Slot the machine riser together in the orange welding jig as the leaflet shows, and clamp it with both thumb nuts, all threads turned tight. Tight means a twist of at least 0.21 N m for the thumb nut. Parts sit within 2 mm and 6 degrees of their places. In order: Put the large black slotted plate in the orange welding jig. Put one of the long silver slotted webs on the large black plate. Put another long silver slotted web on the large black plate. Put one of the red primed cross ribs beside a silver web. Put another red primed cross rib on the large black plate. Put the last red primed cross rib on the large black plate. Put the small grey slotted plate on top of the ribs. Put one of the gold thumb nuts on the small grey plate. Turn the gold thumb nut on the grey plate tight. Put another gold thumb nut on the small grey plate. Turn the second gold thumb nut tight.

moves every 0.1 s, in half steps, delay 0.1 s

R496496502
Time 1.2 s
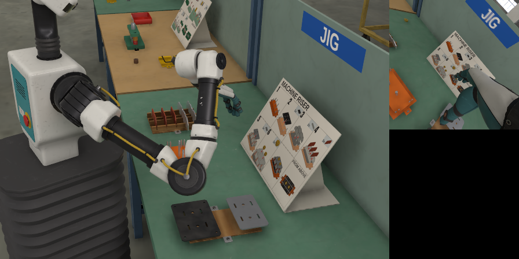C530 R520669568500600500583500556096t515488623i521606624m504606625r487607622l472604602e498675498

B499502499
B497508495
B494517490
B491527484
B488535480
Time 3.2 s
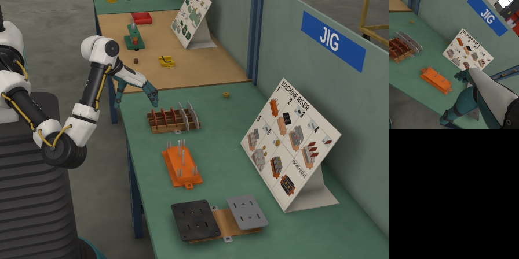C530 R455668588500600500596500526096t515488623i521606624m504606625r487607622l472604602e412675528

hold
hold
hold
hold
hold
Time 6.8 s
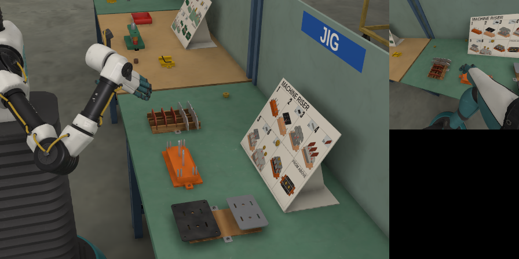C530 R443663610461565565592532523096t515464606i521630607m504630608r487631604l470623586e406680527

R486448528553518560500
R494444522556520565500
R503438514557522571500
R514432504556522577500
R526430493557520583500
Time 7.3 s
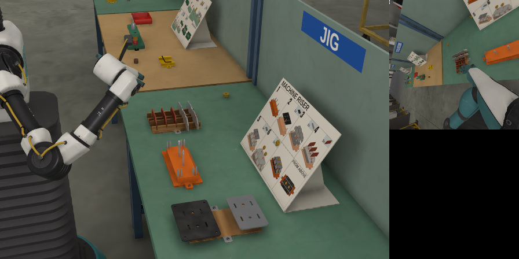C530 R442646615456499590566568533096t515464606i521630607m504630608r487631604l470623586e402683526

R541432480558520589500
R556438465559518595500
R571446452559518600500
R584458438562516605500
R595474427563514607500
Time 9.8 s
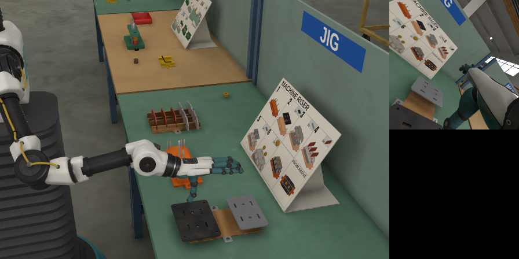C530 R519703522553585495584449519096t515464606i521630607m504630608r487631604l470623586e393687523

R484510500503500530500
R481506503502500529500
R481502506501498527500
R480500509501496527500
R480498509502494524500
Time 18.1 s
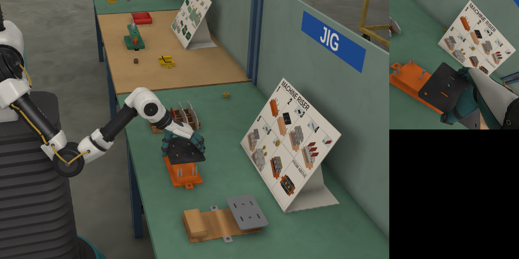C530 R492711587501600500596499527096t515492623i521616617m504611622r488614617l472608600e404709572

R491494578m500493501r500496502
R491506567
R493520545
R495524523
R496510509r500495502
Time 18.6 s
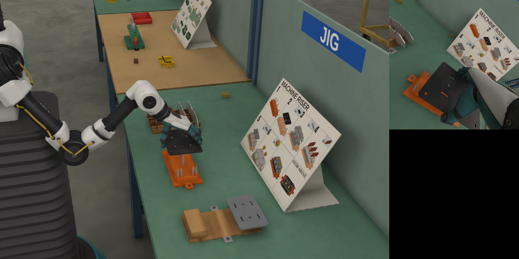C530 R490715601501600500596499528096t515492623i521616617m504611622r488614617l472607600e402711588

hold
R496494502
hold
hold
hold
R499498503501498497500
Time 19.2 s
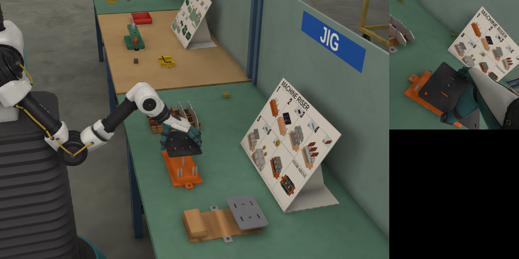C530 R490716601501600500596499528096t515492623i521616617m504611622r488613617l472607600e401711589

R500502504503498496500
R499504503
R499502503
R498504501
R496506502
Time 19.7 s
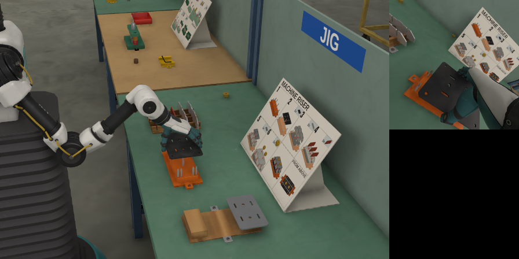C530 R491718601502600502596497528096t515492623i521616617m504611622r488613617l472607600e400712588

R496504502
hold
hold
hold
R498504501
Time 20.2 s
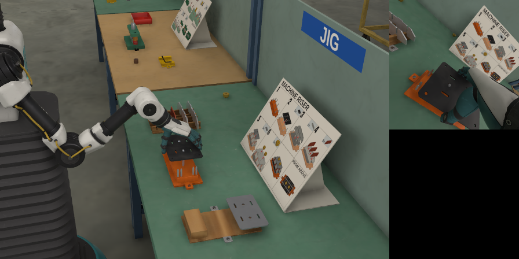C530 R491719601502600502596497528096t515492623i521616617m504611621r488613617l472607600e399712588

R498518501i500483506m500494501r500494502
R497528499
R498526501
R496526502
R496524502
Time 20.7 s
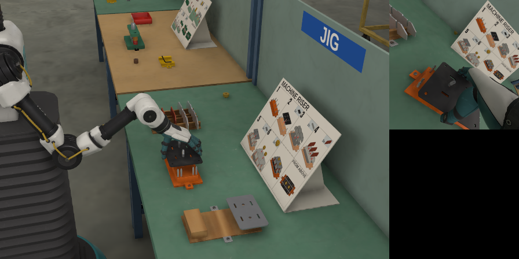C530 R491727601502600502596497528096t515492623i521616618m504611622r487613618l472607600e396714587

R498524501
R498524501
R496520502
R498512501
hold
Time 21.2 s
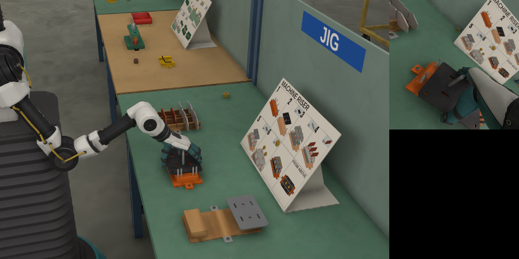C530 R491734601502600502596497528096t515492623i521616618m504611622r487613618l472607600e393715586

Rt498524502m500495500
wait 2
R496498502t498512502i500492503m500497501r500497501
Rt500499500i500500501m500500501r500500501
Rt500498499i500502499m500502499r500502499l500502498
R498498501t500496498i500503497m500504497r500504497l500504497
Rt500491496i500510491m500506494r500511491l500510492
Rt500480489i500511490m500512491l499512489
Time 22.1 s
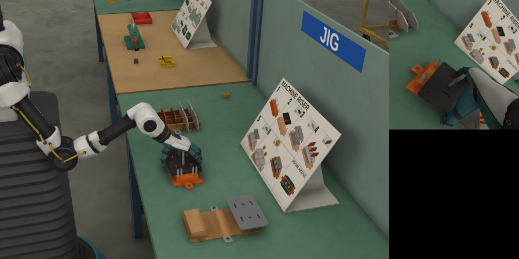C530 R491734601502600502596497528096t515488621i521619615m504614619r487616616l472610598e393715586

Rt501484492i500506495m500509495r500506496l499509492
Rt500490495i500498502
Rt499497498
hold
R496484502
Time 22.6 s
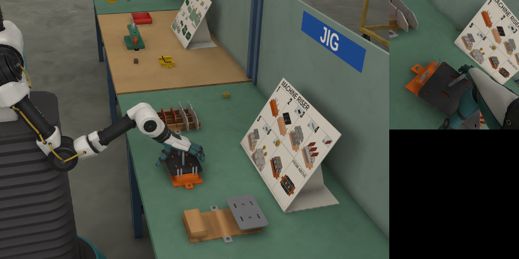C530 R491734601502600502596497528096t515470613i521625611m504624613r487624610l471621589e393715586

R496462502t500499499i500499501
R498434501
R498414501
R498404501501500497500
R496400502500500491500
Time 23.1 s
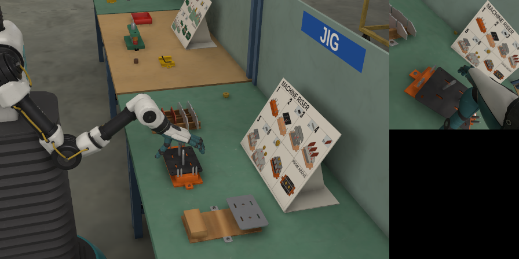C530 R491721601503600502596497528096t515469612i521624612m504624613r487624610l471621588e399712587

R494412501502500483500
R494434501503500473500
R493454499503500469500
R492468502503500469500
R492476502502500474500
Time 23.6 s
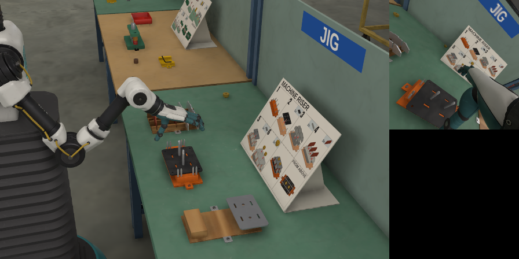C530 R491703601523597504593477528096t515469612i521623612m504624613r487624610l471621588e397714588

R494484501501500481500
R496488502502500487500
R498494501
hold
hold
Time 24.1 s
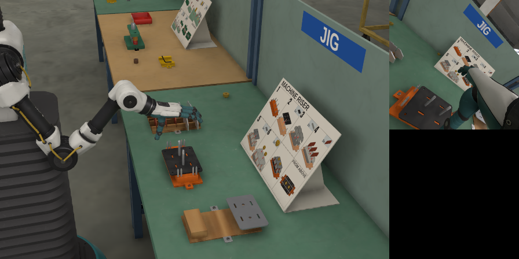C530 R490701601535594506590465527096t515469612i521623612m504624613r487624610l471621588e393716587

hold
hold
hold
B499506502
B497515505
B495527510
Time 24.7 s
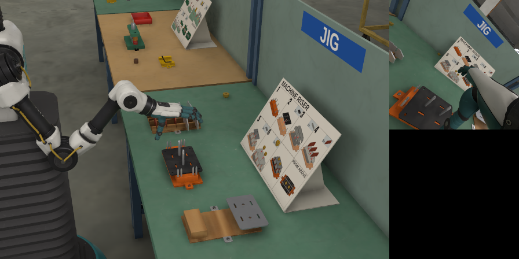C530 R490701603534594506590466528096t515469612i521623612m504624613r487624610l471621588e392716590

B494537513
B492546516
B491553519
B490557521
B489560522
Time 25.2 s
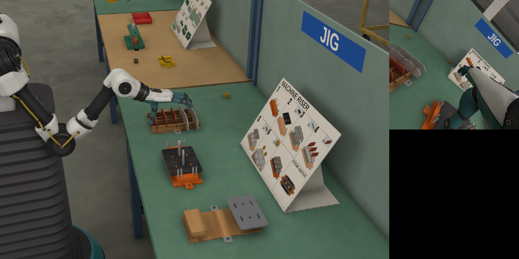C530 R480701635534594508588465533096t515469612i521623612m504624613r487624610l471621588e384716615

B489561522
R496496500499500498500 B490558521
B490554520
B491548517
B493541515
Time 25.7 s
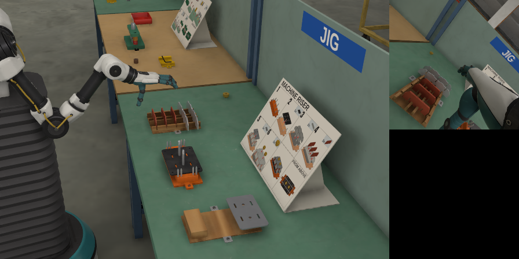C530 R465701672534594510585465540096t515469612i521623612m504624613r487624610l471621588e371716644

B495530511
B497520507
hold
hold
hold
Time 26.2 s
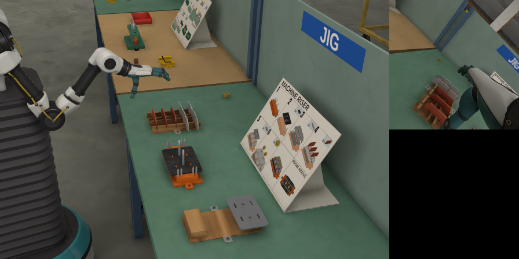C530 R460700683534594510584465542096t515469612i521623612m504624613r487624610l471621588e367716653

hold
hold
R495494507
hold
hold
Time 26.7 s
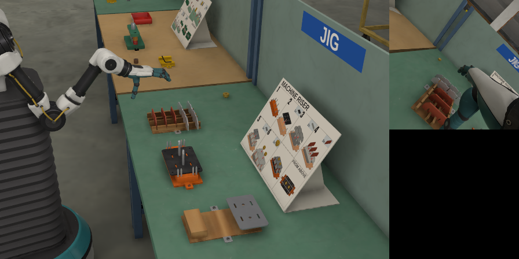C530 R461701683534594511584465542096t515469612i521623612m504624613r487624610l471621588e367716653

hold
hold
hold
hold
Rt500504503i501496504m501497502r500492503l500498502
Rt502509507i502493507m501492507r500458506l501482513
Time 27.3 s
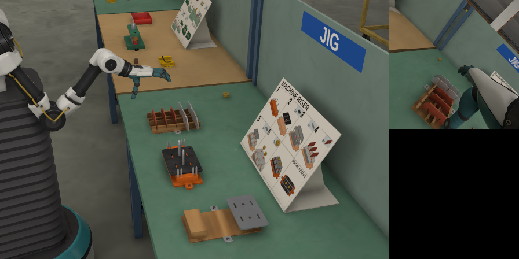C530 R461701682534594511584465542096t515470612i522623613m504624614r487623611l471620589e367716653

Rt497516510i502485511m502486510r501424482l505441513
Rt501515508i502488507m502486509r502428459l508423485
Rt502510505i501489506m501489506r500459453l506440459
Rt501505502r500489473l504475461
Rr501499493l501496482
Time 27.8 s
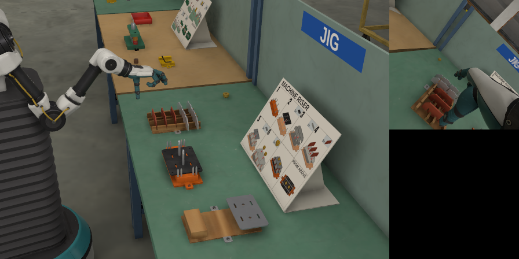C530 R461701682534594511584465541096t516487623i524607624m506607625r489540570l478539567e367716653

Rr501500498l501500497
R501496502t499512501i500489501m500488500r501500496l500501496
R508498502496502502500i500488501l500501496
R515500503495504503500t500513501i500489500m500489500
R519500506492506502500t500512500i500491499m500488500
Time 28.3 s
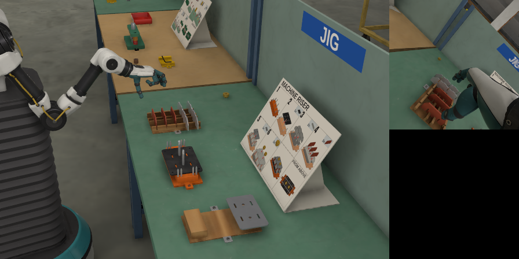C530 R463701682533594509585467541079t515500624i524593626m506595625r490540566l478539560e368715654

R522502506490506503500t500513500i500490500m500488500
R526502506490506503500t500512500i500488500m500488500
R530502504490508503500t500511500i500488500m500488500
R531502503489508504500t500510500i500488500m500488500
R532502505487510505500t500509500i500488500m500488500
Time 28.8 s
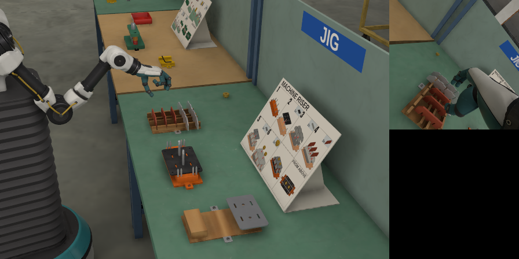C530 R470702683530595499588473538043t515517625i524576626m506576626r490540566l478539560e374710660

R533504507487510505500t500509500i500488500m500487500
R536504508489510504500t500510500i500494500m500494500
R535504506489508504500t500503500i500495500m500495500
R537504505489508504500t500504500
R535504506487510505500t500502499i500497499m500497499
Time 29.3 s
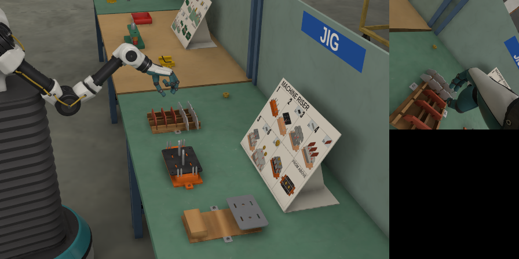C530 R479704684525596487592481534022t515527625i524565626m506565626r490540566l478539560e379705665

R535506506487510505500t501510498i499495499m500494498r500500498l501500498
R533508507487508505500t500502500i499500500m500499500r500500501l501500500
R532514505489508504500i500501500r500500501
R531520506490508503500m500503501l500500501
R525526504490506503500
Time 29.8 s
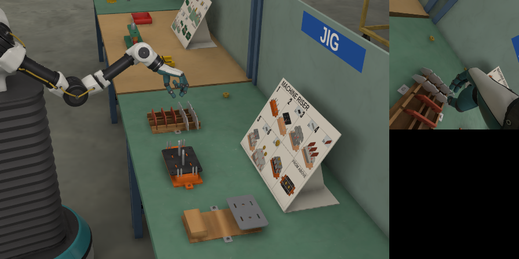C530 R489709685518595474596489527017t515531624i523563625m506563625r490540566l479539560e387696671

R517528502495504503500
R510528501496504502500
R504524500
R501520502
R498518501
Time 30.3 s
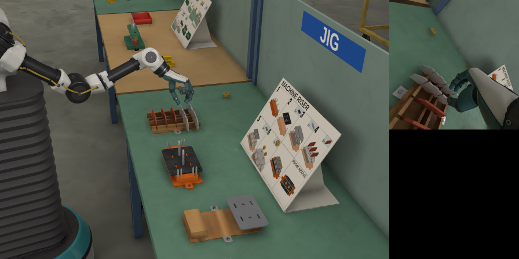C530 R492716685516594471596492525018t515530624i524563625m506563625r490540566l479539560e388695671

R498510501
hold
hold
hold
R496518502497500499500
R499536503
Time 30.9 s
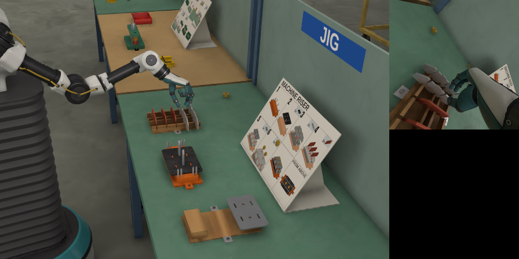C530 R492718685516594471596491525018t515530624i524563625m506563625r490540566l479539560e388695671

R497544504
R498532501
R496518500
R498502501
R498496501
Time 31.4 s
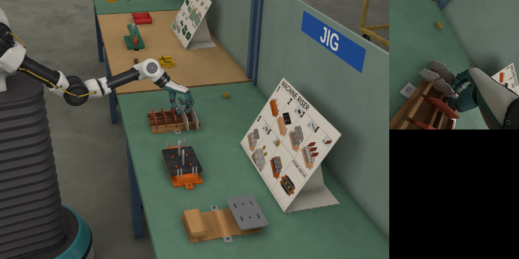C530 R492727685516594470596492525018t515530624i524563625m506563625r490540566l479539560e387697670

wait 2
Rt500506500i500496501m500495500
hold
Rt500506500i500495500m500495500
Rt500505500i500493500m500494500
Rt500505500i500494500m500495500
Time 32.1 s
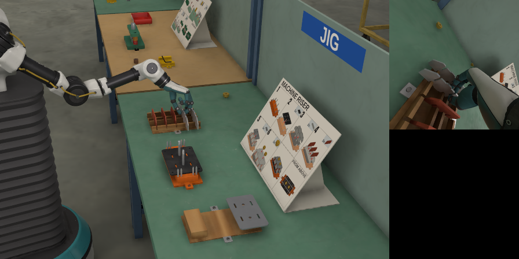C530 R492727685516594470596492525007t515536625i524558626m506558626r490540566l479539560e387697670

Rt500505500i500494500m500494500
Rt500501499i500497499m500499499
Rt501506498i499496498m500498498r500500499l500500499
Rt501510496i498495497m500496497r500500497l500500497
Rt501513496i498494498m500495498
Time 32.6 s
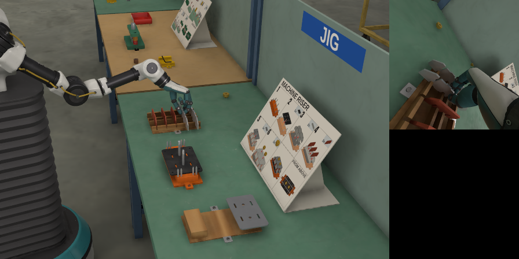C530 R492727685516594470596492525001t515538625i524554626m506554625r490540566l479539560e387697670

Rt501512496r500500497l501500497
Rr500500497l501501498
Rr500500497l501501498
R498494501r500500497l500500498
R498486501r500500497l500500498
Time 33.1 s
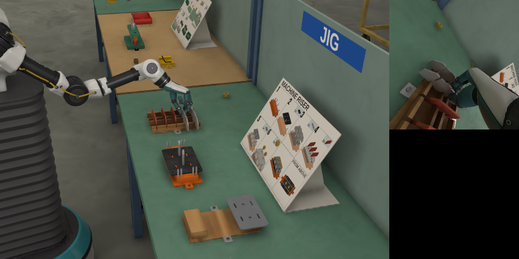C530 R492727685516594470596492525000t515540624i524554626m507554625r490540561l479540555e387697670

R496472502
R498452501r500501497l500501498
R496436502
R498416496
R498404488m499495497r499501499l500501499
